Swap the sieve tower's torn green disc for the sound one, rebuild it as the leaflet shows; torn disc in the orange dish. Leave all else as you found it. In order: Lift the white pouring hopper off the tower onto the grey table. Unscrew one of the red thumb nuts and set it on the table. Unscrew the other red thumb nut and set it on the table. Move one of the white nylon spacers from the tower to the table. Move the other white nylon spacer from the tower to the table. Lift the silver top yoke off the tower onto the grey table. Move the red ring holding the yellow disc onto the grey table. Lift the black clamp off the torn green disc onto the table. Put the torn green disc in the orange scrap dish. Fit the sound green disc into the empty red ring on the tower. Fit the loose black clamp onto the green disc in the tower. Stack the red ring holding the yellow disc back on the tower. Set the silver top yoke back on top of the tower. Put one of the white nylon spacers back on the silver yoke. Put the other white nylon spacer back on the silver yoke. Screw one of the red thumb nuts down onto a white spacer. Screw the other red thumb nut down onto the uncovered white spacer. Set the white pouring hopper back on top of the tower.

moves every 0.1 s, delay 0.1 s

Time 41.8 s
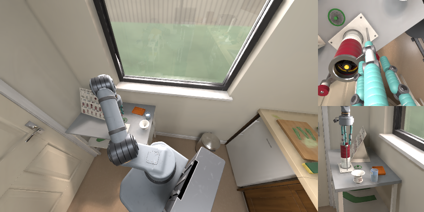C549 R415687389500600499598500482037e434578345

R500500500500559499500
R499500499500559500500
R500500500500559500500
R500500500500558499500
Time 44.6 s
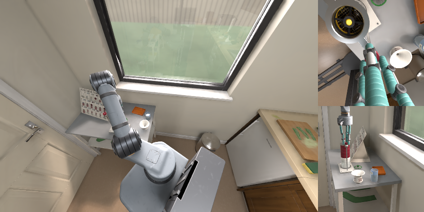C549 R416687388500600500490500600028e435574348

R501497500500442501500
R501497500500441500500
R501497500500440500500
R501497500500445501500
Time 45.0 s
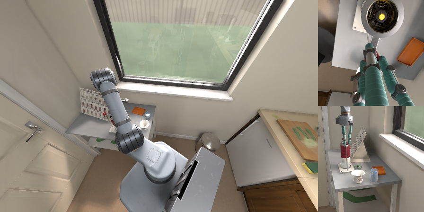C549 R416687388500600500411500545028e436572351

R501497500500465500500
hold
hold
R501497500500500500500
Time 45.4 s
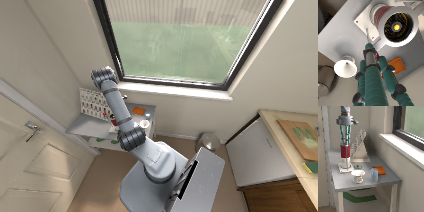C549 R416687388500600500401500516028e437571352

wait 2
R501499500500525500510
R501500500500550500509e497505494
R501500500500559500500
R499501499500559500500
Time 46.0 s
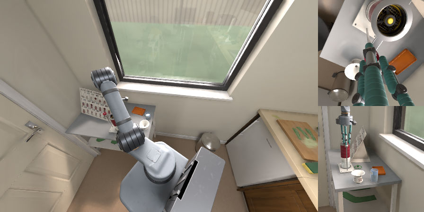C549 R415687389500600500414500550033e436572351

R499501500500559499500
R500501500499558499500
R500500499500559500500
R500500499500559500500
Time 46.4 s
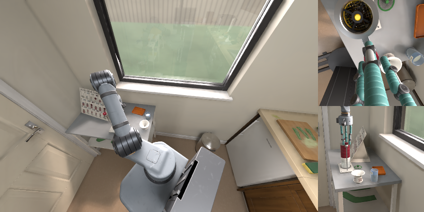C549 R416687389500600500497500600037e435574348

R500500499500558500500
R500500500500559500500
R500500501500558500500
R500500500500559500500
